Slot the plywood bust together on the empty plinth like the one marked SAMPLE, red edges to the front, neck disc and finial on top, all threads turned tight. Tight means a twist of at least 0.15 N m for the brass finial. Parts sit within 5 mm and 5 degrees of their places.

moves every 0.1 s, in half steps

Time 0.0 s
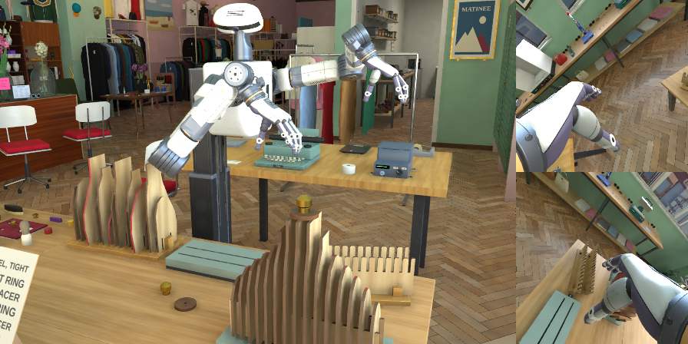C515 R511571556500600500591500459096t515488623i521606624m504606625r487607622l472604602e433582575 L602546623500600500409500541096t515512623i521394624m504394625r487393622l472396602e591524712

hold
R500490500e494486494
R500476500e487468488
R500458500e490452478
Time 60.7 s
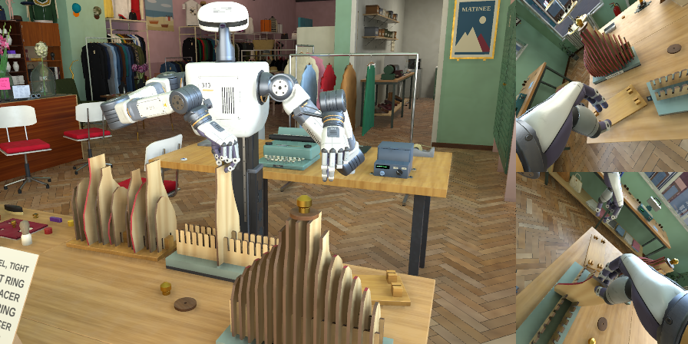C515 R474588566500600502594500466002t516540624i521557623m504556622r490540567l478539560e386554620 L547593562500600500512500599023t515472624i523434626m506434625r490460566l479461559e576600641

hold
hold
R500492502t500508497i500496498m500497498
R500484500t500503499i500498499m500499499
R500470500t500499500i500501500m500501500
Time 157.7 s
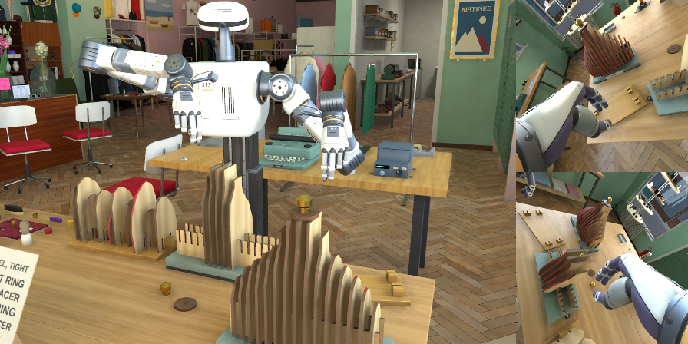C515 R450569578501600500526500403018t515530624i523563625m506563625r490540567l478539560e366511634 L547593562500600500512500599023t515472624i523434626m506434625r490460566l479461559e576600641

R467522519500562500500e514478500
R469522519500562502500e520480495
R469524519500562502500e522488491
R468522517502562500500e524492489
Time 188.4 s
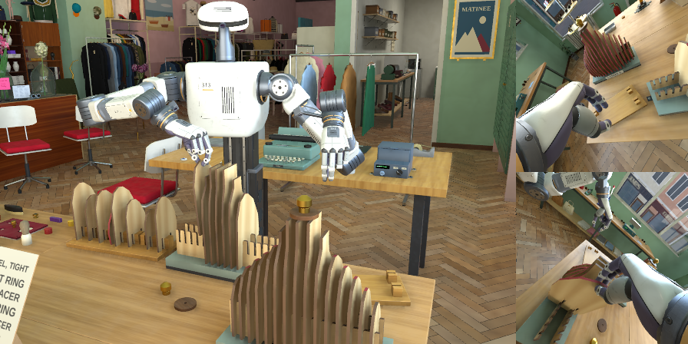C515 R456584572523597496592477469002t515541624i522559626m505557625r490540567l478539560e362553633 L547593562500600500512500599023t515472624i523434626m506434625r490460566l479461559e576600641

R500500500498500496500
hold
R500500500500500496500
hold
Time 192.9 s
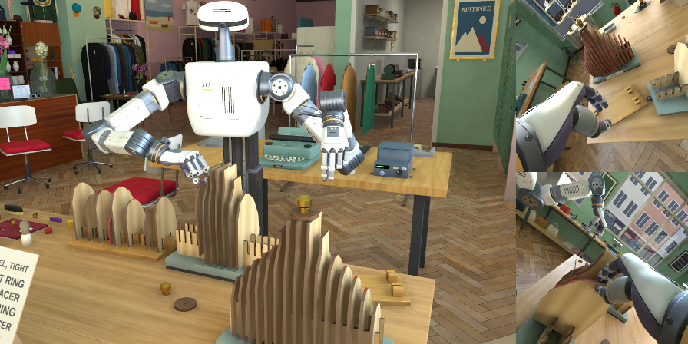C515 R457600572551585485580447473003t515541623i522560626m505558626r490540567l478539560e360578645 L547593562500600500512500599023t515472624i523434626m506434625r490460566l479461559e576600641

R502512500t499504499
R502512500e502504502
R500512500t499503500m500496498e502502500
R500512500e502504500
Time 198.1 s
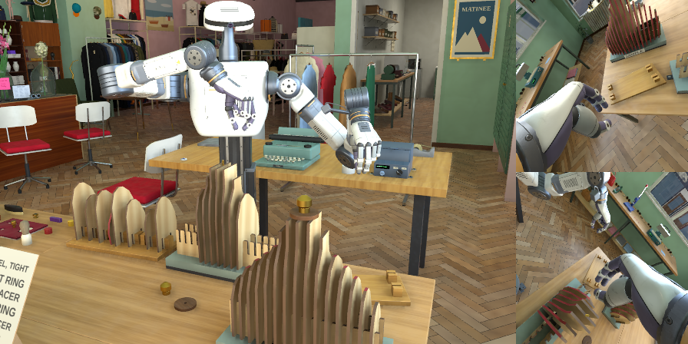C515 R485558572499600500599501489011t514534624i524560625m506560625r490540567l478539560e390528606 L574593581500600500490500600023t515472624i523434626m506434625r490460566l479461559e586600664

R476508510500502500500
R454516518500504500500
R438522525500504500500t500499500
R420532534500504500500
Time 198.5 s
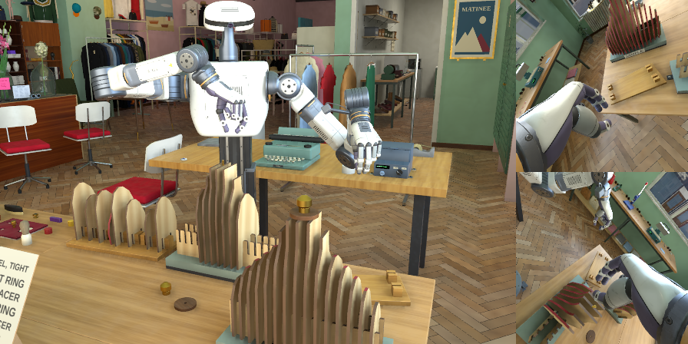C515 R477561575499600500599501487018t515530624i524563625m506563625r490540567l478539560e381530609 L574593581500600500490500600023t515472624i523434626m506434625r490460566l479461559e586600664

R410536538500506500500e410522546
R403540541500506500500e402520559
R403540541502506500500
R403542541502506500500
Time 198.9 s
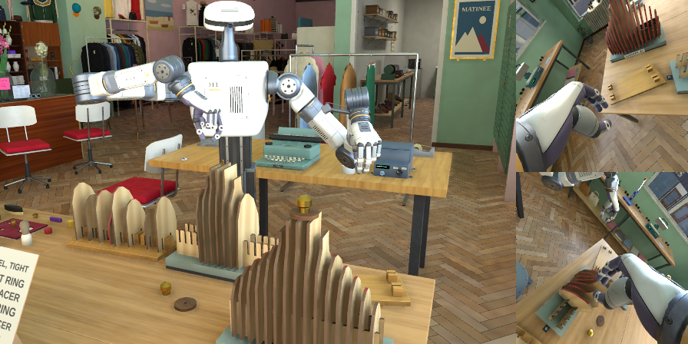C515 R459569583500600499599500483018t515530624i524563625m506563625r490540567l478539560e363535620 L574593581500600500490500600023t515472624i523434626m506434625r490460566l479461559e586599665

R403544539502506500500
R405544539500506500500
R405544539
R405544541502504500500e434514593
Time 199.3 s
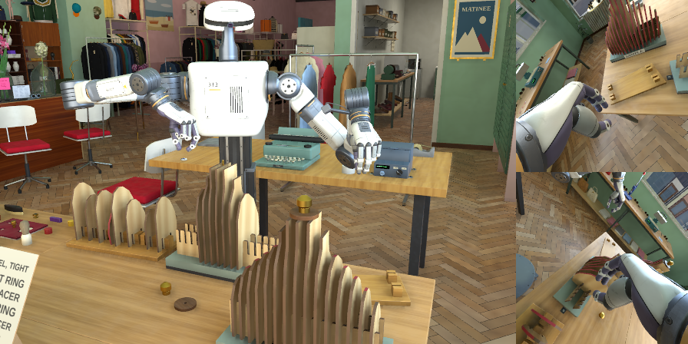C515 R439577591500600499598500479018t515530624i524563625m506563625r490540567l478539560e347541636 L574593581500600500490500600023t515472624i523434626m506434625r490460566l479461559e586600665

R405544541502506500500
R405544539500506500500
R403544541500506500500
R405540541502506500500
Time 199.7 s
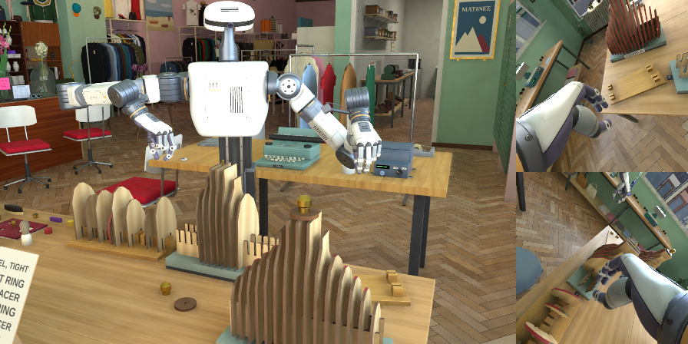C515 R420586599500600499597500475018t515530624i524563625m506563625r490540567l478539560e336543657 L574593581500600500490500600023t515472624i523434626m506434625r490460566l479461559e586600664

R403538543502506500500
R403534541500506502500
R401532541500506502500
R405530539500506500500
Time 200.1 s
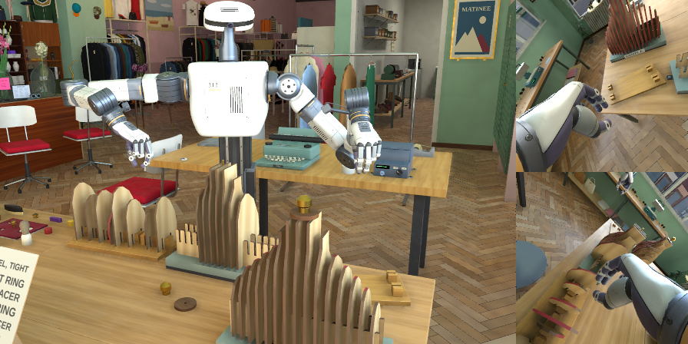C515 R400594607500600499596500471018t515530624i524563625m506563625r490540567l478539560e331542679 L574593581500600500490500600023t515472624i523434626m506434625r490460566l479461559e586600664

R412530537
R429532530502504500500
R447534521
R469532513
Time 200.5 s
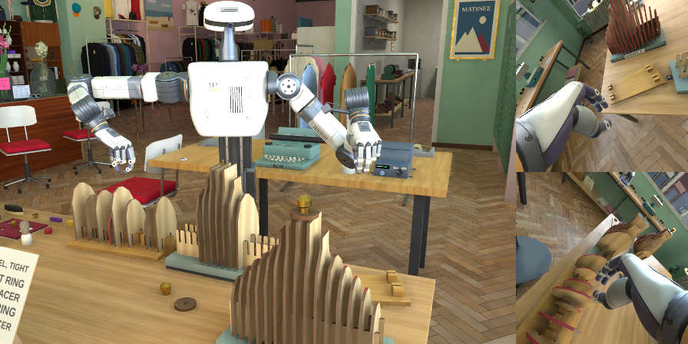C515 R385600614500600500595500468018t515530624i524563625m506563625r490540567l478539560e331539692 L574593581500600500490500600023t515472624i523434626m506434625r490460566l479461559e586600664

R483526505
R496514501
R498506500
hold
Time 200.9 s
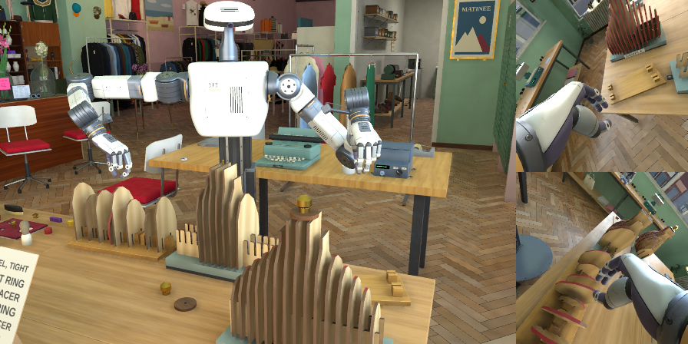C515 R383604615500600500595500468018t515530624i524563625m506563625r490540567l478539560e331538693 L574593581500600500490500600023t515472624i523434626m506434625r490460566l479461559e586600664

R500500500
R502498500500502500500
hold
R500500500
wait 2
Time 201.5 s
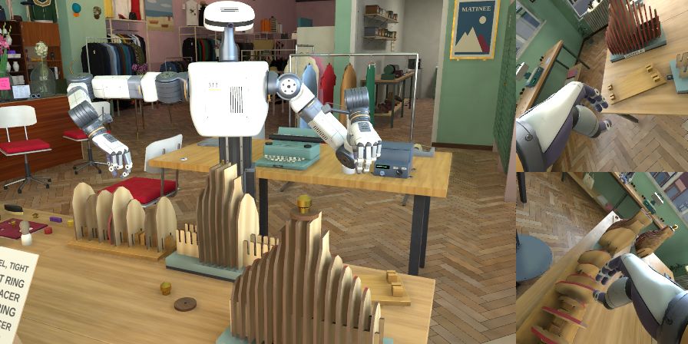C515 R383603615500600500595500467018t515530624i524563625m506563625r490540567l478539560e331538693 L574593581500600500490500600023t515472624i523434626m506434625r490460566l479461559e586600664

R500518498
R498538498
R498548498
R498548500
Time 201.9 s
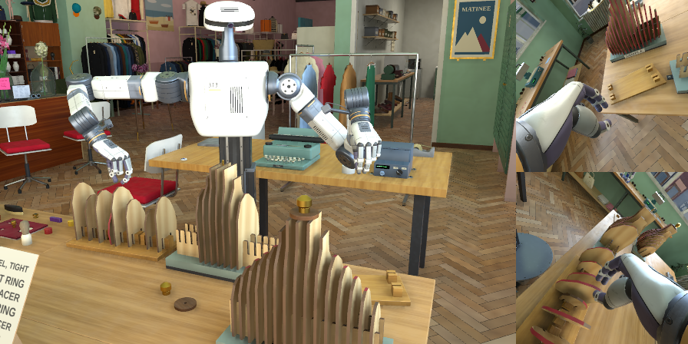C515 R383609614500600501595500467018t515530624i524563625m506563625r490540567l478539560e331539692 L574593581500600500490500600023t515472624i523434626m506434625r490460566l479461559e586600664

R500542500
R500536502
R500520500
R500508500
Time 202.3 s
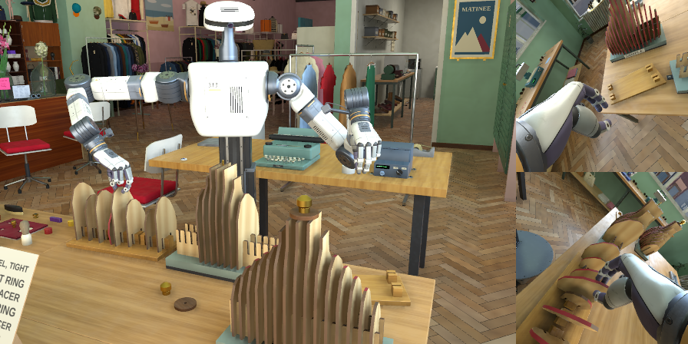C515 R383616614500600500595500467018t515530624i524563625m506563625r490540567l478539560e331540690 L574593581500600500490500600023t515472624i523434626m506434625r490460566l479461559e586600664

hold
hold
R500500500t499502501i499498500m499498500
hold
Rt500503500i499498500m499497500
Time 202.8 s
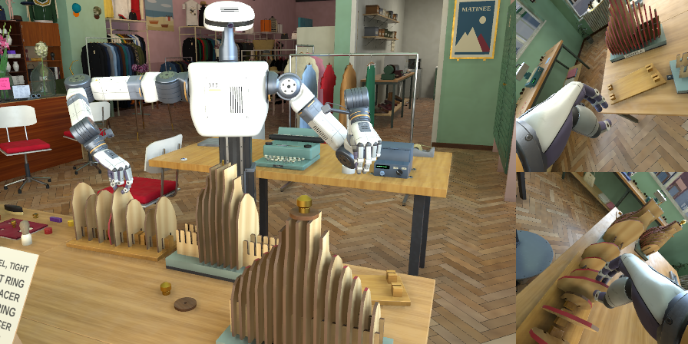C515 R383617614500600500595500467016t514531625i523562625m505562625r490540567l478539560e331540690 L574593581500600500490500600023t515472624i523434626m506434625r490460566l479461559e586600664

Rt501506499i499498500m499497499
Rt501506499i499498500m499497499
Rt501505499m499497499
Rt501505500i500498500m499497500
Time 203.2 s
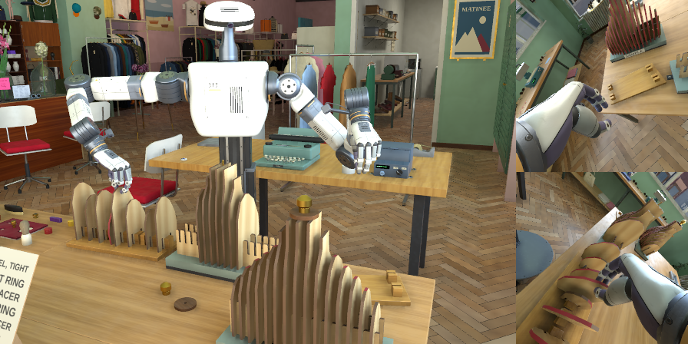C515 R383617614500600500595500467007t515537624i522560625m504558624r490540567l478539560e331540690 L574593581500600500490500600023t515472624i523434626m506434625r490460566l479461559e586600664

Rt501505499i500497499m500497499
Rt501505499m500497499
Rt501508498i499497500m500496499
Rt500508498i499498500m500496499
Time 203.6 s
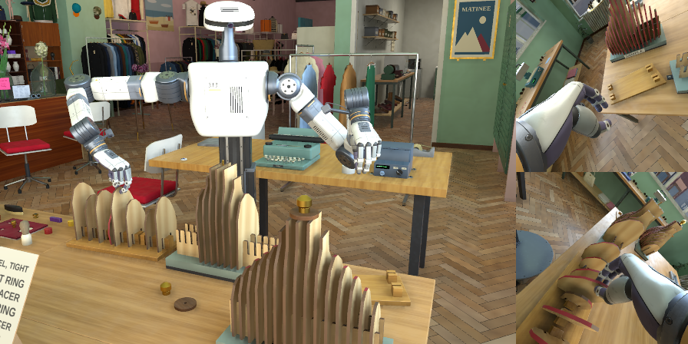C515 R383617614500600500595500467003t516540624i522558625m504557624r490540567l478539560e331540690 L574593581500600500490500600023t515472624i523434626m506434625r490460566l479461559e586600664

Rm501496498
Rt499508497
R500498500
R500492500t499509497
R500480500
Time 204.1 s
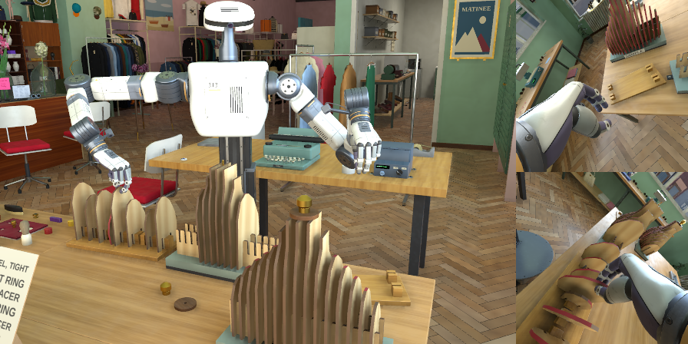C515 R383616614500600500595500467002t516541624i521559626m505557624r490540567l478539560e331540690 L574593581500600500490500600023t515472624i523434626m506434625r490460566l479461559e586600664

R500468500
R498452498
R499438494
R496428487
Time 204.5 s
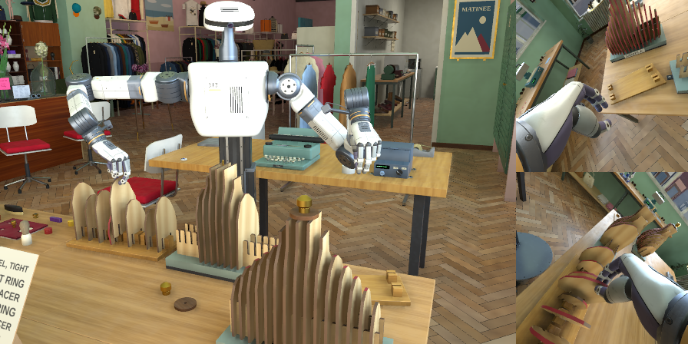C515 R383607614500600500595500467002t515541624i521559626m505557624r490540567l478539560e331539692 L574593581500600500490500600023t515472624i523434626m506434625r490460566l479461559e586600664

R493422482
R493416474
R493414470500500500500
R496416467
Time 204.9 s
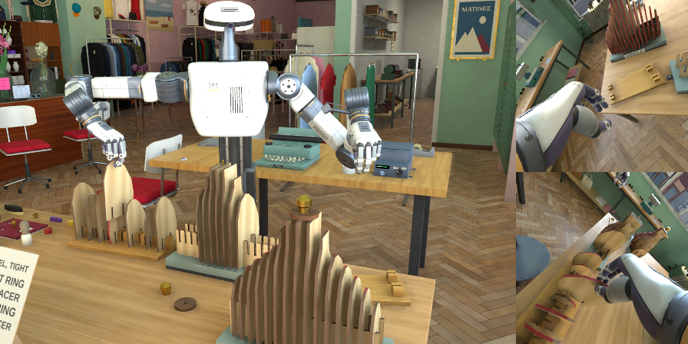C515 R381591609500600500595500467002t516541624i521559626m505557624r490540567l478539560e331539690 L574593581500600500490500600023t515472624i523434626m506434625r490460566l479461559e586600664

R498416465
R508420469
R516422470e500498455
R526428472e503492452 Le499496504
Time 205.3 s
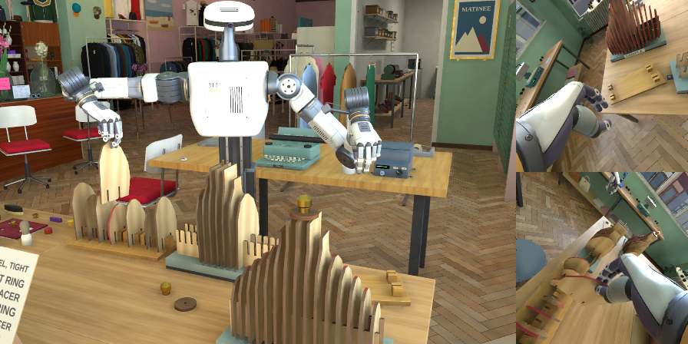C515 R382574603500600500595500467002t516541624i521559626m505557624r490540567l478539560e331539683 L574593581500600500490500600023t515472624i523434626m506434625r490460566l479461559e586599665

R533430474
R543436475
R553442477
R563446479
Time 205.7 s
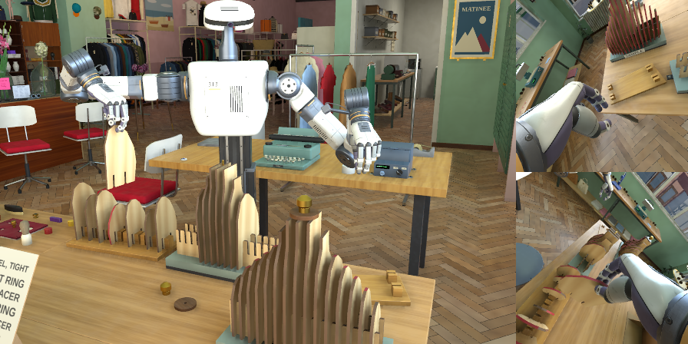C515 R391561598500600500595500467002t516541624i521559626m505557624r490540567l478539560e332538671 L574593581500600500490500600023t515472624i523434626m506434625r490460566l479461559e586599665

R572450483
R582454487e521480433
R590456486e523476431
R596456487e530474424
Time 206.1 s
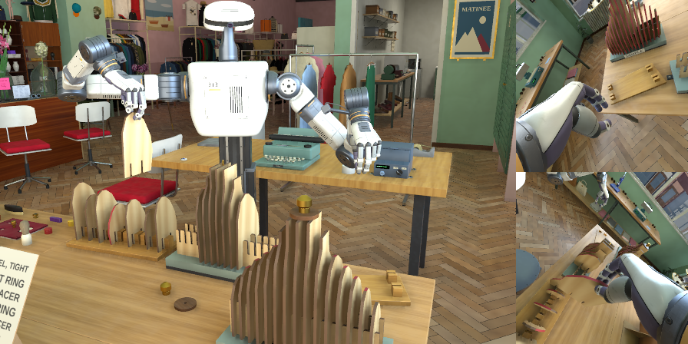C515 R406552595500600500595500467002t516541624i521559626m505557624r490540567l478539560e335534658 L574593581500600500490500600023t515472624i523434626m506434625r490460566l479461559e586599664

R602458486e537472419
R604460487e544470419
R604460487e549464422
R604460487500500498500
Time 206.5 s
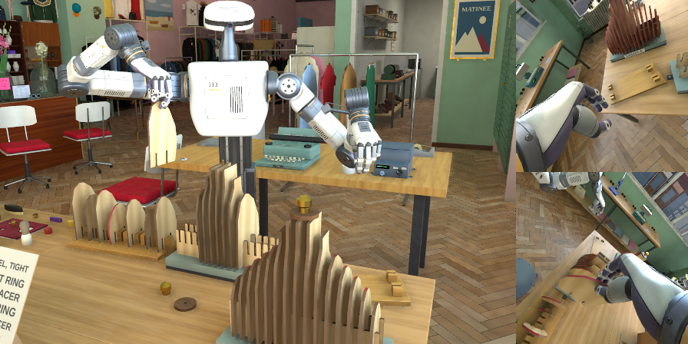C515 R427543592500600500595500467002t516541624i521559626m505557624r490540567l478539560e344528641 L574593581500600500490500600023t515472624i523434626m506434625r490460566l479461559e586599665

R603462484
R603462482
R604462479
R602466474500500500500e578458439
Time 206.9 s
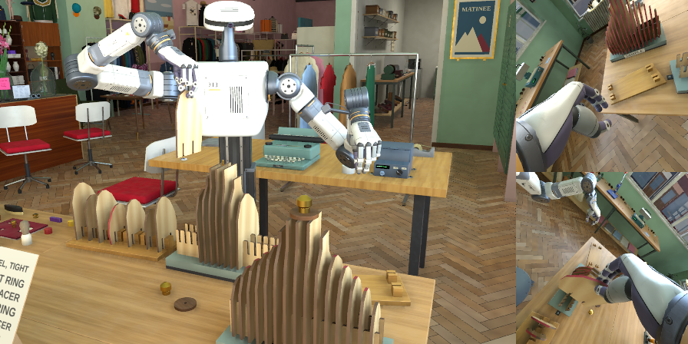C515 R448536588500600501595500467002t516541624i521559626m505557624r490540567l478539560e358521626 L574593581500600500490500600023t515472624i523434626m506434625r490460566l479461559e586599665

R603470472e584458444
R602472468e589464447
R600474464500500498500e592470452
R597476459e595472459
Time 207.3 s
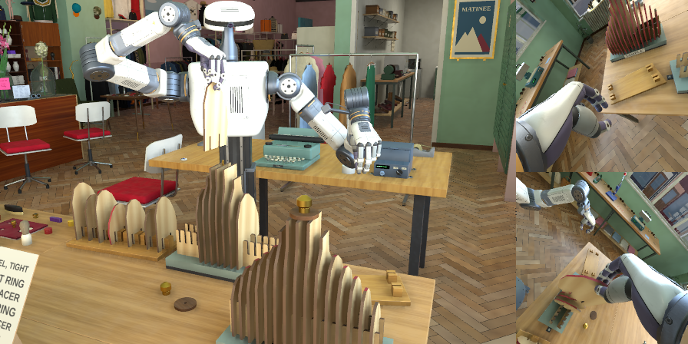C515 R469530582500600501595501468002t516541624i521559626m505557624r490540567l478539560e376513616 L574593581500600500490500600023t515472624i523434626m506434625r490460566l479461559e587599665

R596482455500500498500e596476463
R588490455500500500500e591484470
R579496456e588488476
R569504458500500500500e579498480
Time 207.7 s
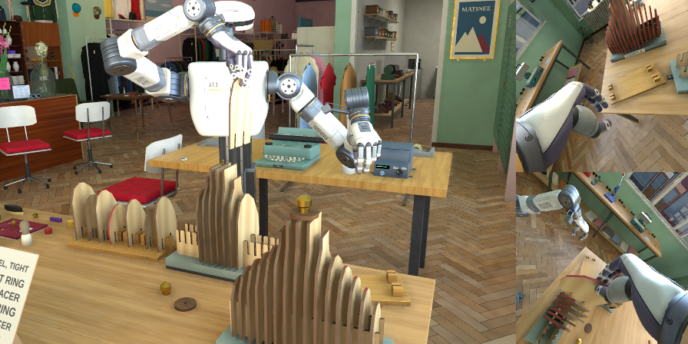C515 R487527573500600502595501468002t516541624i521559626m505557624r490540567l478539560e395510609 L574593581500600500490500600023t515472624i523434626m506434625r490460566l479461559e586599665

R560514460e568504484
R550526462500500498500e554512486
R539538467e543518486
R530546471500500500500e530520489
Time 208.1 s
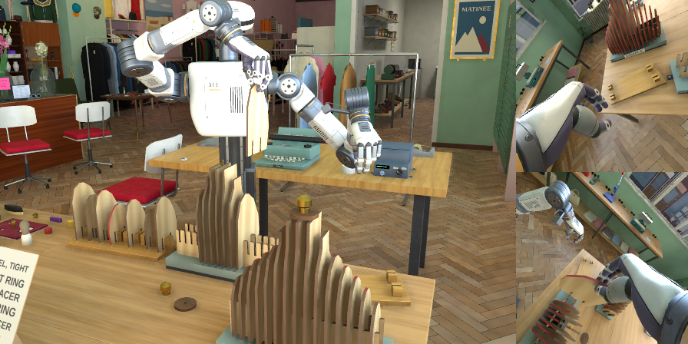C515 R498532565500600503595501468002t516541624i521559626m505557624r490540567l478539560e407512606 L574593581500600500490500600023t515472624i523434626m506434625r490460566l479461559e586599665

R521556475
R512560480
R505568483
R498570487
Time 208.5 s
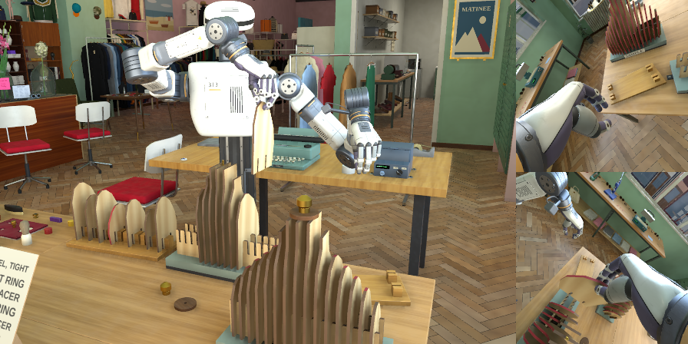C515 R501544561500600503595501468002t516541624i521559626m505557624r490540567l478539560e409518604 L574593581500600500490500600023t515472624i523434626m506434625r490460566l479461559e586599665

R492570488
R490570490e483536495
R487572492e483534495
R487570494e480536496
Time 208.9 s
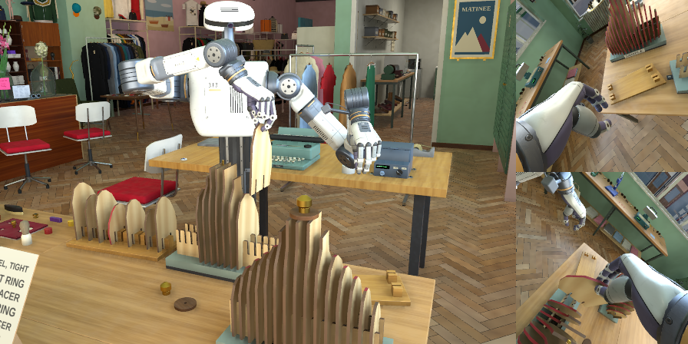C515 R499558559500600503595501468002t516541624i521559626m505557624r490540567l478539560e406526603 L574593581500600500490500600023t515472624i523434626m506434625r490460566l479461559e586599665

R487572494e482540497
R487570494e486534497
R487570492
R487568494
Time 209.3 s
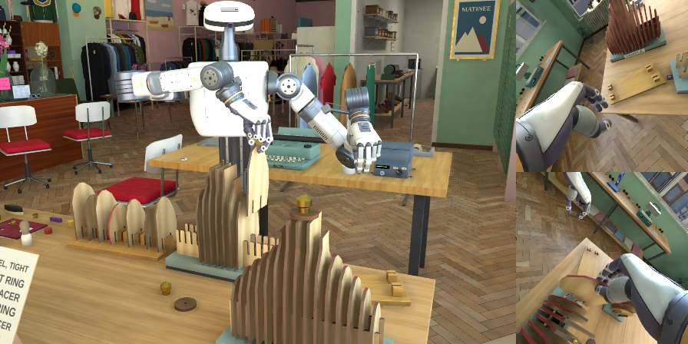C515 R496573557500600503595501468002t516541624i521559626m505557624r490540567l478539560e403533602 L574593581500600500490500600023t515472624i523434626m506434625r490460566l479461559e586600664

R487566494
R489558494
R491550494502500500500
R494536497
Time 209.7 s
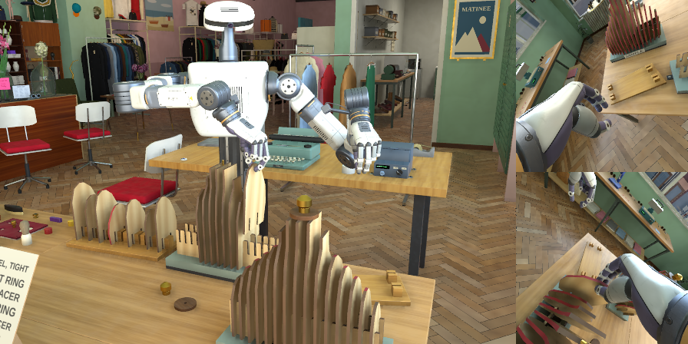C515 R494585556500600504595501468002t516541624i521559626m505557624r490540567l478539560e401540602 L574593581500600500490500600023t515472624i523434626m506434625r490460566l479461559e587599664

R496520499
R498510500
hold
hold
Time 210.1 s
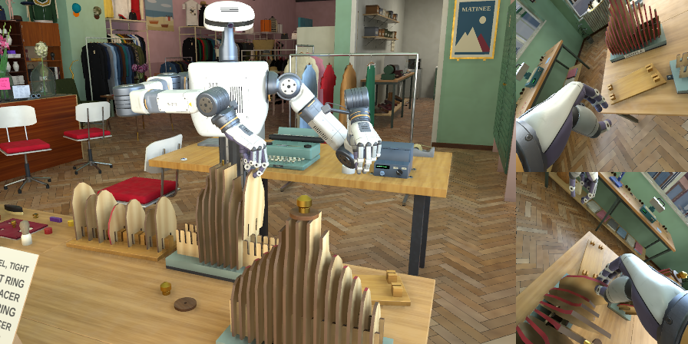C515 R494588556500600504595501468002t516541624i521559626m505557624r490540567l478539560e401542603 L574593581500600500490500600023t515472624i523434626m506434625r490460566l479461559e587599664

hold
hold
hold
R500500502500498502500
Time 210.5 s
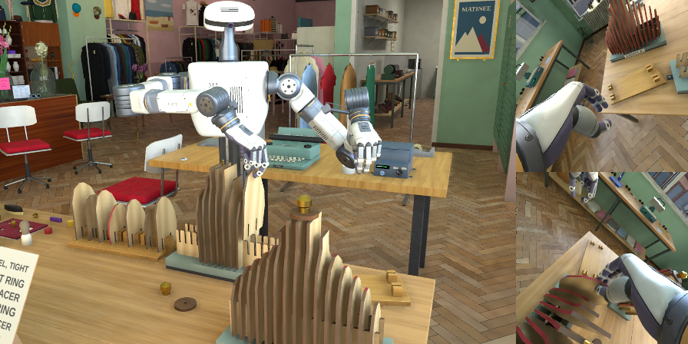C515 R494588556500600504595502468002t516541624i521559626m505557624r490540567l478539560e401542603 L574593581500600500490500600023t515472624i523434626m506434625r490460566l479461559e587599664

R499500504
R499504506500496500500
R499506504
R499510504
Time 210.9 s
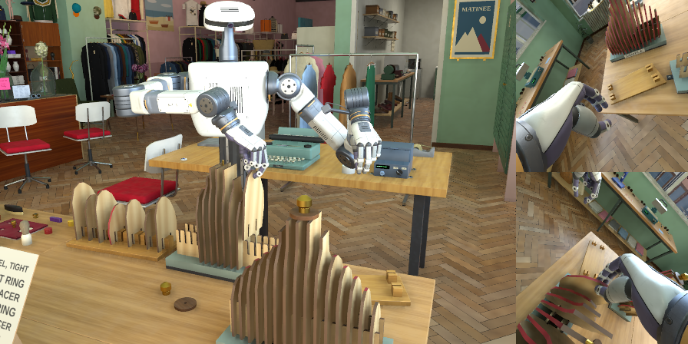C515 R493589557499600504595502470002t516541624i521559626m505557624r490540567l478539560e400543603 L574593581500600500490500600023t515472624i523434626m506434625r490460566l479461559e587599664

R500510502500498500500
R500512500
R500512500
R500512500e500502500
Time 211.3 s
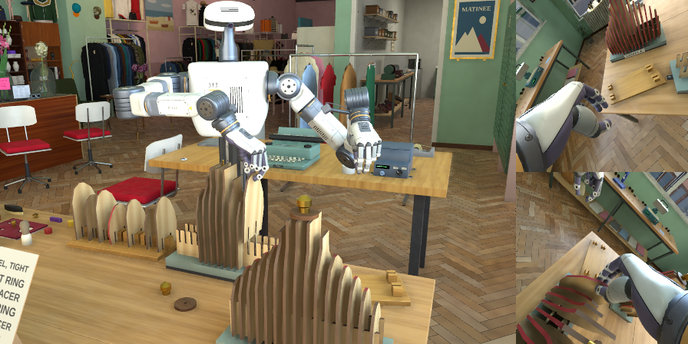C515 R493591557499600504596502471002t516541624i521559626m505557624r490540567l478539560e401544603 L574593581500600500490500600023t515472624i523434626m506434625r490460566l479461559e586599664

R500512500e500500500
R500510500
R502512500
R502512500
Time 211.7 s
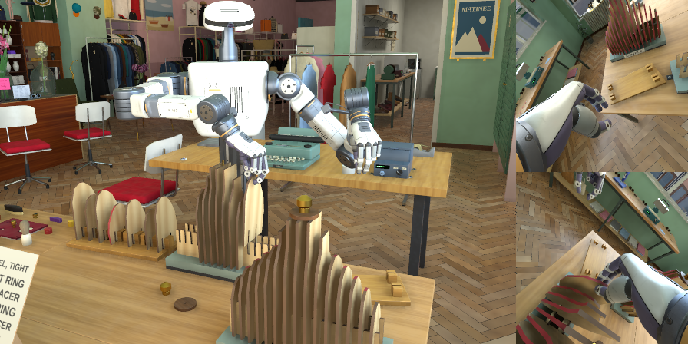C515 R494594557499600504596502471002t516541624i521559626m505557624r490540567l478539560e401545603 L574593581500600500490500600023t515472624i523434626m506434625r490460566l479461559e586599665

R502512498
R500512498
R500512500
R500512500
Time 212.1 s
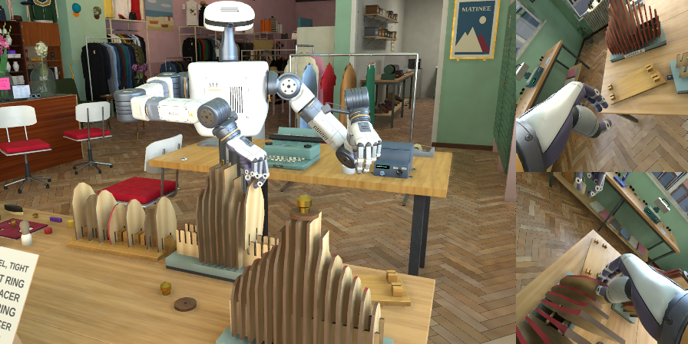C515 R494596557499600504596502471002t516541624i521559626m505557624r490540567l478539560e401546603 L574593581500600500490500600023t515472624i523434626m506434625r490460566l479461559e586599664

R502512500
R502512498
R502512498
R500512500
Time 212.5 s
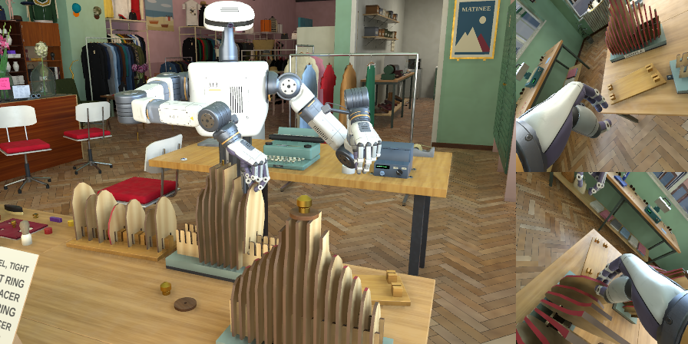C515 R494599556499600504596502471002t516541624i521559626m505557624r490540567l478539560e402548603 L574593581500600500490500600023t515472624i523434626m506434625r490460566l479461559e586599664

R500512500
R500510500
R500510500
R500512500
